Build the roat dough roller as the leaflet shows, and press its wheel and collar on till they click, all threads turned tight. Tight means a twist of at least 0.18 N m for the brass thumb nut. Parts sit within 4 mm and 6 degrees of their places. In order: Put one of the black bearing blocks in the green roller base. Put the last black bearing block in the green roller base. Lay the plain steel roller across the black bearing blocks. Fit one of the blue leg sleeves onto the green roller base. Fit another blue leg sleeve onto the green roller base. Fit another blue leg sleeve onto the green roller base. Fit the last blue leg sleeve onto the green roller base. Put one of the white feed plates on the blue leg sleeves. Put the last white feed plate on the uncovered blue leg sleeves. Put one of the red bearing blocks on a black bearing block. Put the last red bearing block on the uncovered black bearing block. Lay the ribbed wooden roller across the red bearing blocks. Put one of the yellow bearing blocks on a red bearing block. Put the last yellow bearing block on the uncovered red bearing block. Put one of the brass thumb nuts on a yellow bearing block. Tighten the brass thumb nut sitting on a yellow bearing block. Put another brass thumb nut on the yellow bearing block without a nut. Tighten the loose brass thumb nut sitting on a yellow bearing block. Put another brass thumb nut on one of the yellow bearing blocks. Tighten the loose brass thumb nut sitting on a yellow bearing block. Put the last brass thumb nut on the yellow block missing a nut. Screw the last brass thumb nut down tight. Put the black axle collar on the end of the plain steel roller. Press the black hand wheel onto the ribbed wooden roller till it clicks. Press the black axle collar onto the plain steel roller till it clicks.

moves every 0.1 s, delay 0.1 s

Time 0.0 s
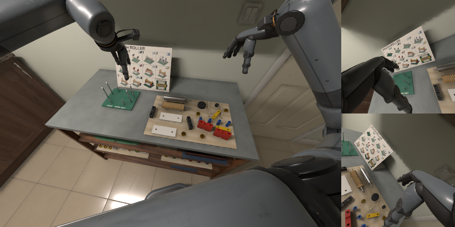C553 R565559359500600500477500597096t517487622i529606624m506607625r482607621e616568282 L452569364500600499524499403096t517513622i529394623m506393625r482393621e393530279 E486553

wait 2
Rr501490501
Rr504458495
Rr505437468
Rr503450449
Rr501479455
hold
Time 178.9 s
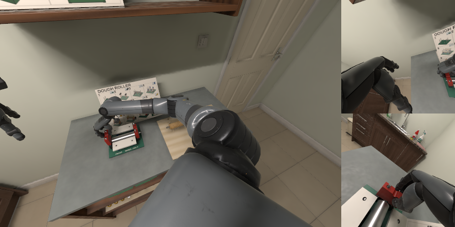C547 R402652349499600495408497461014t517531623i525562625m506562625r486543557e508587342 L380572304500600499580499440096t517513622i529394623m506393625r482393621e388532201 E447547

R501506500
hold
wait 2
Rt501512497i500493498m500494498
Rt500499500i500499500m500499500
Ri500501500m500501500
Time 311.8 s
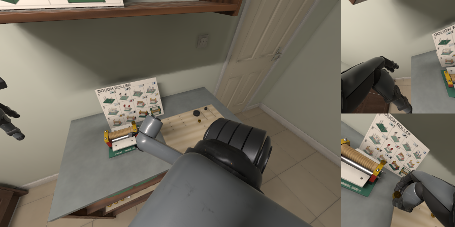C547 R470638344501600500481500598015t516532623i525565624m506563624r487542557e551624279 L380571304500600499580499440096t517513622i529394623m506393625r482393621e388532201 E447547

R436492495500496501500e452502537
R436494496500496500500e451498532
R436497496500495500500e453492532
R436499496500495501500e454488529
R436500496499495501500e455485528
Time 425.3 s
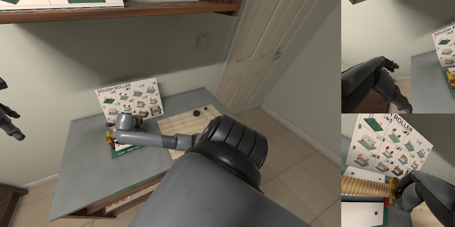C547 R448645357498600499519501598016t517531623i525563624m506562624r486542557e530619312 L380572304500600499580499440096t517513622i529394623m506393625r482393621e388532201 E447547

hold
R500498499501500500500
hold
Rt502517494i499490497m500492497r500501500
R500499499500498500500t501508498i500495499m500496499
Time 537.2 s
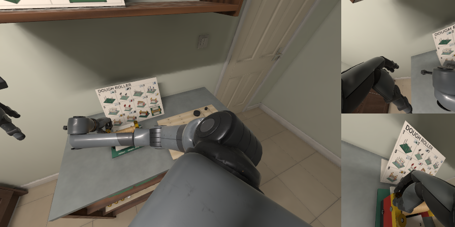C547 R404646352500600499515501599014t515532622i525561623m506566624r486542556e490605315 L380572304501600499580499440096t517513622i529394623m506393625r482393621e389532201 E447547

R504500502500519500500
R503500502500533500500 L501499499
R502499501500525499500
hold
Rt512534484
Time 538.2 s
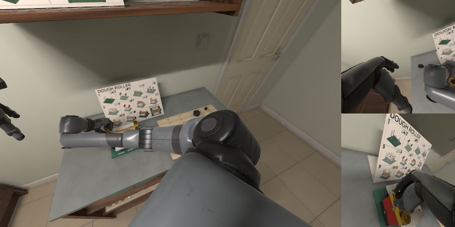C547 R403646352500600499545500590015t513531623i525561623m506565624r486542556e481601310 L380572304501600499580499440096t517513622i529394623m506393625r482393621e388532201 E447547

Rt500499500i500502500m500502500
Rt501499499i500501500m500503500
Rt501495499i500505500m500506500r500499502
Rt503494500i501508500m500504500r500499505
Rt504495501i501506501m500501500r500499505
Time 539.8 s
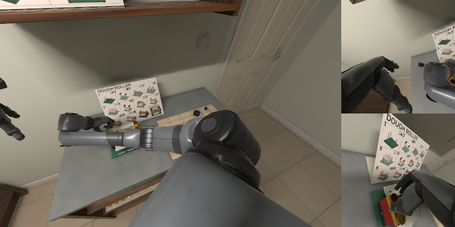C547 R405641352501600499545501589035t517521623i526572625m506572624r487540566e481601311 L380571304500600499580499440096t517513622i529394623m506393625r482393621e388532201 E447547

R541479518500495498500
R553493523500494497500e545521512
R558500526500493497500e550521510
R558500526500493497500e552516511
R557500525500493497500e552511511
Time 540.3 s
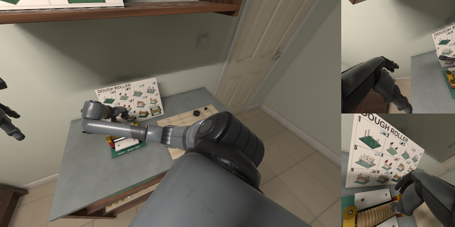C547 R430634364504600499535500594035t517521623i526572625m506572624r487540566e501610318 L380572304500600499580499440096t517513622i529394623m506393625r482393621e388532201 E447547

R557501525499493497500e553506509
R558502525499493497500e553503507
R557503525500494497500e553500504
R557505525500494497500e553497501
R557507525500493497500
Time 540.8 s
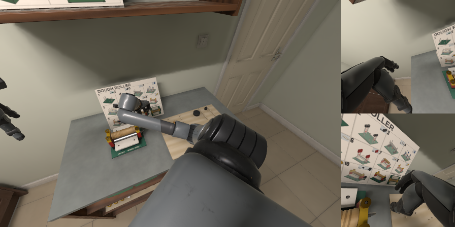C547 R462635377509600499523499597035t517521623i526572625m506572624r487540566e531613322 L380571304500600499580499440096t517513622i529394623m506393625r482393621e388532201 E447547

R557509525500493497500
R556510525500493497500
R556510525500493498500
R556510525500493498500
R556510525500494497500e540483489
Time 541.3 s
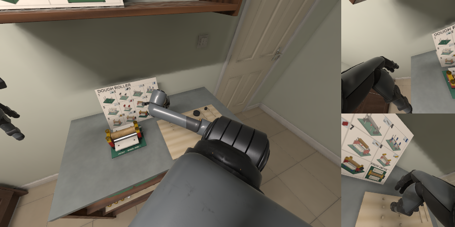C547 R494640391514599500509498600035t517521623i526572625m506572624r487540566e558608318 L380571304500600499580499440096t517513622i529394623m506393625r482393621e388532201 E447547

R557511525500494497500e536481489
R557510525500493497500
R557509524500493498500
R557507524500493498500
R557506525500493497500
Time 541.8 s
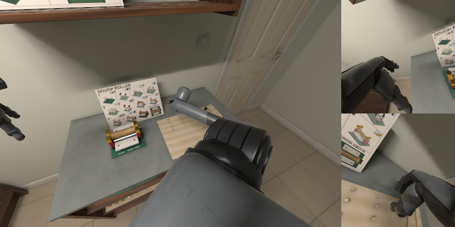C547 R525645404518598502496499600035t517521623i526572625m506572624r487540566e576599312 L380572304500600499580499440096t517513622i529394623m506393625r482393621e388532201 E447547

R557506525501494497500e518482496
R557506525501494498500
R557505525500493498500
R557505525500493497500
R555508524500494497500
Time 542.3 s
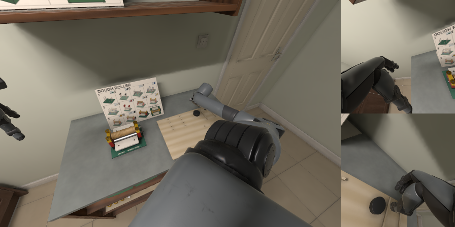C547 R556648418523597504483500598035t517521623i526572625m506572624r487540566e585590310 L380571304500600499580499440096t517513622i529394623m506393625r482393621e388532201 E447547

R551514522500494498500
R537525517501495498500
R523534510
R510530504500499499500
R501520500
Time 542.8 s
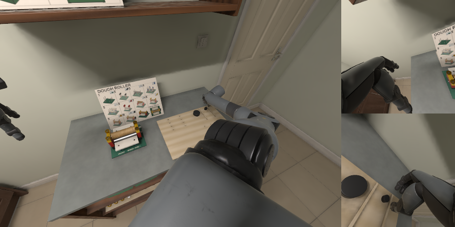C547 R577661427525597506475501597035t517521623i526572625m506572624r487540566e583587315 L380571304500600499580499440096t517513622i529394623m506393625r482393621e388532201 E447547

R498510499
R500505499
hold
hold
hold
R499506498501500501500
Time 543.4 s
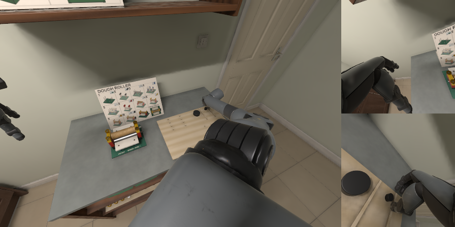C547 R577665427525597506474501597035t517521623i526572625m506572624r487540566e580590317 L380571304500600499580499440096t517513622i529394623m506393625r482393621e388532201 E447547

R499511497
R500514498
R500514500
R500511500
R500507500
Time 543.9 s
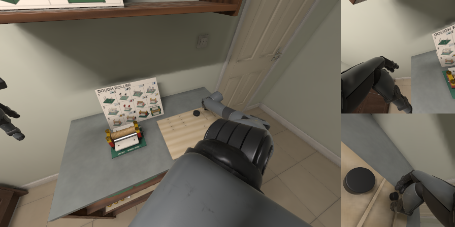C547 R577671426524597506474500597035t517521623i526572625m506572624r487540566e578593317 L380571304500600499580499440096t517513622i529394623m506393625r482393621e388532201 E447547

R500503500
hold
R500502500500500500500
R500502500
Rt500503500i500498500m500498500
Rt500508500i499492500m500492500
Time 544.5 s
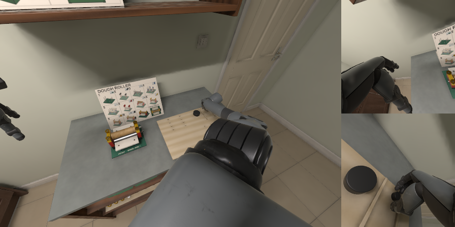C547 R577672427525597507474500597035t517521623i526572625m506572624r487540566e577594317 L380571304500600499580499440096t517513622i529394623m506393625r482393621e388532201 E447547

Rt500511500i499489500m500489500
Rt500511500i499489500m500490500
Rt501505499i500497499m500498499
Rt501513495i500494497m500495497r500500498
Rt502522492i499490496m500491495r500500497
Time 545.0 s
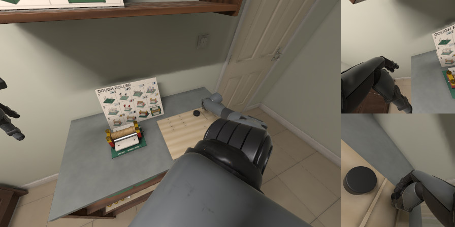C547 R577672427524597507474499597017t517529624i525563625m506563625r487540566e577594317 L380571304500600499580499440096t517513622i529394623m506393625r482393621e388532201 E447547

Rt502522492i499489496m500490495r500500497
Ri499488496m500488495r500500497
Ri499487496r500500497
Rt503521492r500500497
Rr500500497
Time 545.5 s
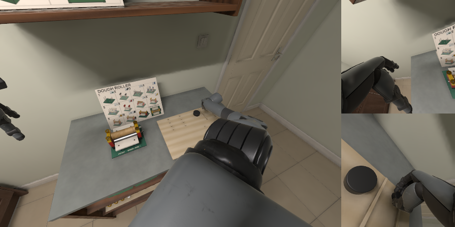C547 R577672427524597507474500597014t517532622i525563624m506563624r487540562e577594317 L380571304500600499580499440096t517513622i529394623m506393625r482393621e388532201 E447547

hold
Ri499488496r500501498
R501497499
R501493499
R500487501t502518494i499490497m500490496r500501499
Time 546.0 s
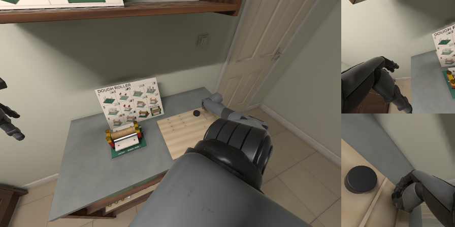C547 R577671426525597507474500597014t517532622i525563624m506563624r487541558e578594317 L380571304500600499580499440096t517513622i529394623m506393625r482393621e388532201 E447547

R500483500t502514496i499492498m500492497
R500485499r500501499
R499491500r500501499
R499496500
R500499500
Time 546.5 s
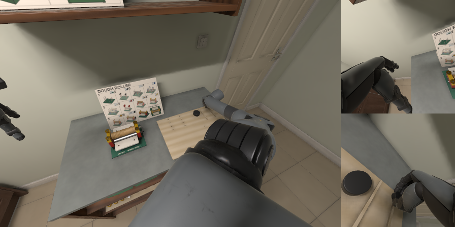C547 R577665426525597507474500597015t517532623i525563624m506563624r486543557e581591316 L380571304500600499580499440096t517513622i529394623m506393625r482393621e388532201 E447547

hold
hold
hold
R500492500
R500482500
R500466500
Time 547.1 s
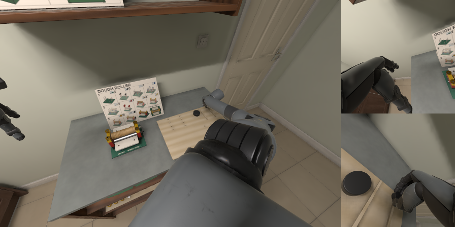C547 R577664426525597507474500597015t517532623i525563624m506563624r486543556e581590315 L380571304500600499580499440096t517513622i529394623m506393625r482393621e388532201 E447547

R499454500
R499448499t502516495
R500450499t502519494i499490497m500490497e515473497
R500462500t503521492i499489496m500489495
R500476500t503522492i499488496
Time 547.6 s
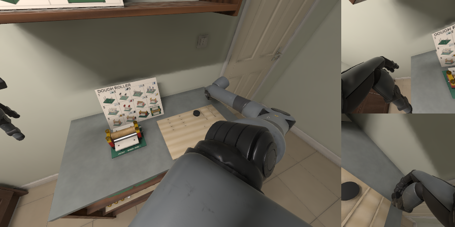C547 R577640426525597507474499597015t517532623i525563624m506563624r486543556e589578313 L380571304500600499580499440096t517513622i529394623m506393625r482393621e388532201 E447547

R500489500t502519494i499490497m500490496
Rt502514495i499492497m500492497
hold
Ri499492498
B500500499
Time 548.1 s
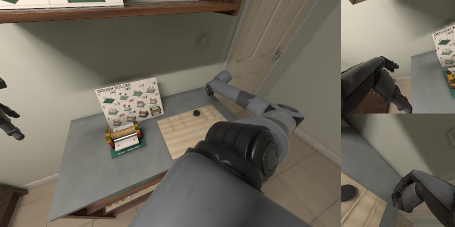C547 R577633426525597507474500597015t517532623i525563624m506563624r486543556e591575313 L380571304500600499580499440096t517513622i529394623m506393625r482393621e388532201 E447547

B500500491
B500500476
R502500500 L501500501 B500500458
L503500502 B500500443
R504501500 B500500434
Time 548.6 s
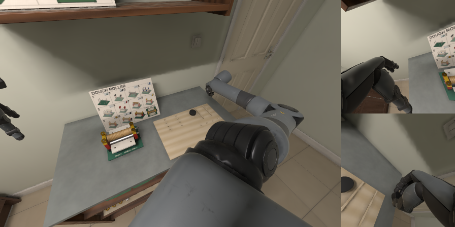C547 R577633426525597507474500597015t517532623i525563625m506563624r486543556e591575313 L380571304501600500580499440096t517513622i529394623m506393625r482393621e388532201 E447547

R503501500 L502499501 B500500431
B500500433
B500500439
B500500449
B499500463
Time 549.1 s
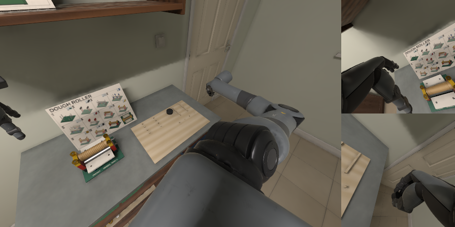C547 R577634426525597507474500597015t517532623i525563625m506563624r486543556e590575313 L380571305500600499580499440096t517513622i529394623m506393625r482393621e388532201 E447547

R498499500 B499500479
L499500498
R497499500 L498500497
hold
hold
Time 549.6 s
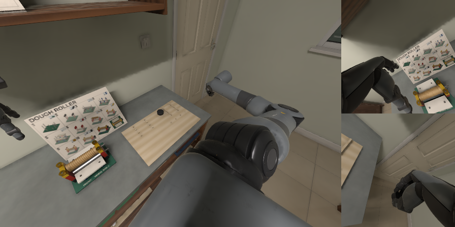C547 R577634426524597507474500597015t517532623i525563625m506563624r486543556e590575313 L380571304500600499580499440096t517513622i529394623m506393625r482393621e388532201 E447547

hold
hold
hold
hold
hold
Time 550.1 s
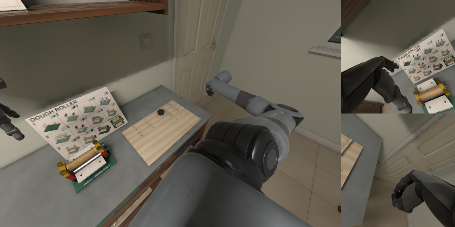C547 R577634426525597507474500597015t517532623i525563625m506563624r486543556e590575313 L380571304500600499580499440096t517513622i529394623m506393625r482393621e388532201 E447547

E507500
E529500
E560501
E588501
E600501
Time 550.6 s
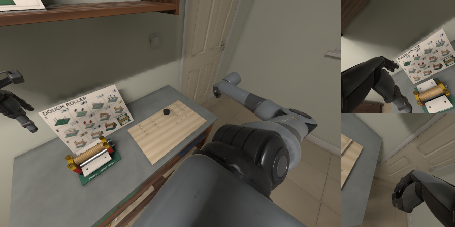C547 R596634417525597504484500599015t517532623i525563625m506563624r486543556e598575303 L388571316500600499573499432096t517513622i529394623m506393625r482393621e385532212 E453547

E591501
E563501
hold
hold
hold
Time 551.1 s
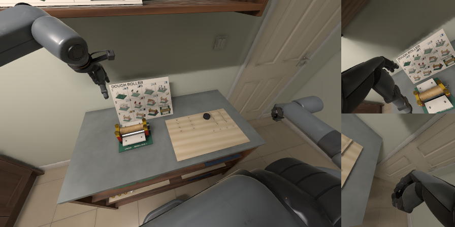C547 R664633362525597494526500597015t517532623i525563625m506563624r486543556e619575257 L432571354500600499539499408096t517513622i529394623m506393625r482393621e387532261 E477547

hold
hold
hold
R500494500t501514496
R500487500
R500476500
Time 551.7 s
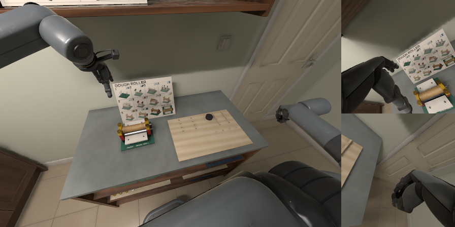C547 R666632360525597494527499596015t517531623i525563625m506563624r486543556e619575255 L434571355500600499538499407096t517513622i529394623m506393625r482393621e388532262 E478547

R499466499
R499461500
R499462500
R500472500
R500483500
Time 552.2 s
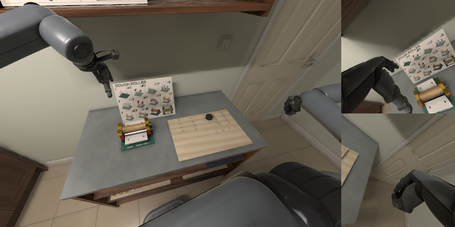C547 R666614359525597494527499596015t516531623i525563625m506563624r486543556e621569254 L434571355500600499538499407096t517513622i529394623m506393625r482393621e388532262 E478547

R500493500
R500498500
hold
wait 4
R499500501
hold
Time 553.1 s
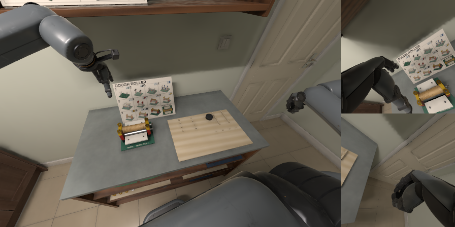C547 R665611359525597493527500596015t516531623i525563625m506563624r486543556e621568254 L434571355500600499538499407096t517513622i529394623m506393625r482393621e388532262 E478547

R500500500
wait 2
R500504499e501502499 L500504500e500504500
R500512500e501509499 L500512500e500512500
R500519500e500518500 L500520500e500520500
R500524500e500523500 L500525500e499523500
